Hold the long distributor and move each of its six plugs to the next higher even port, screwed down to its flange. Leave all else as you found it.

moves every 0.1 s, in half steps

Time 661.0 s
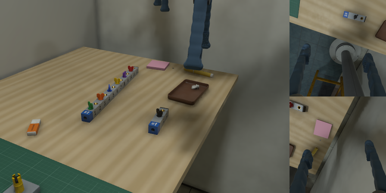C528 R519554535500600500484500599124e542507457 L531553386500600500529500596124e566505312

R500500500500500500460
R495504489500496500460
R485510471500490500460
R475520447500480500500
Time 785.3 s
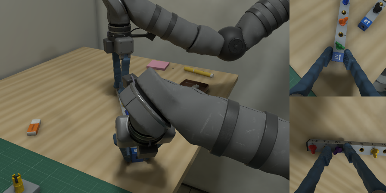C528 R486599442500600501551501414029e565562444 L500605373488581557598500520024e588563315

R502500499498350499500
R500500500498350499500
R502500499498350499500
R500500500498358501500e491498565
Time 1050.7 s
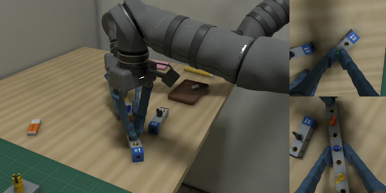C528 R492605414510586451402500481025e567566447 L498600384500600500422500437004e569542341

hold
L500500500500522500500
hold
hold
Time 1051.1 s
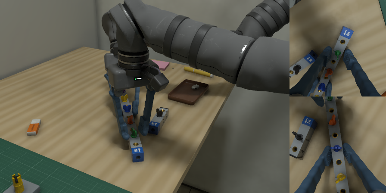C528 R492605414510586451402500481025e567566447 L498600384500600500409500459029e569542341

L500500500500492500500
L500500500500454500500
L500500500500408500500
L500500500500372500500
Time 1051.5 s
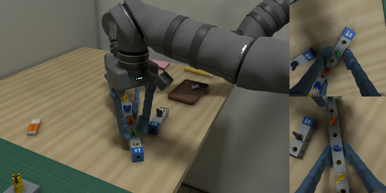C528 R492605414510586451402500481025e567566447 L498600384500600500419500442029e569542341

L500500500500356500500
L500500500500352500500
L500500500500350500500e499498496
L500500500500350500500
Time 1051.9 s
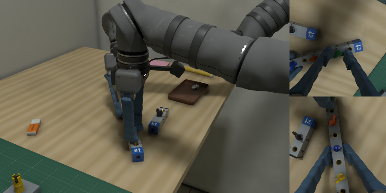C528 R492605414510586451402500481025e567566447 L498600384500600500486500401029e569542341

L500500500500350500500
L500500500500350500500
L500500500500350500500
L500500500500350500500
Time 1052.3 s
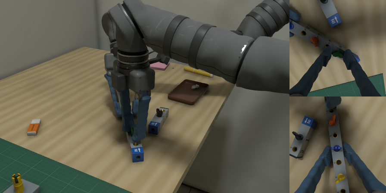C528 R492605414510586451402500481025e567566447 L498600384500600500564500423029e569542341

L500500500500350500500
L500500500500350500500
L500500500500350500500
L500500500500350500500
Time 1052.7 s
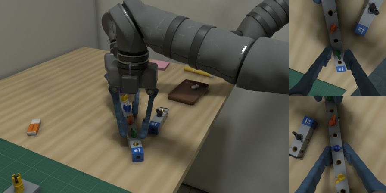C528 R492605414510586451402500481025e567566447 L498600384500600500600500496029e569542341

L500500500500350500500
L500500500500350500500
L502502499500350500500
L502502499500350500500
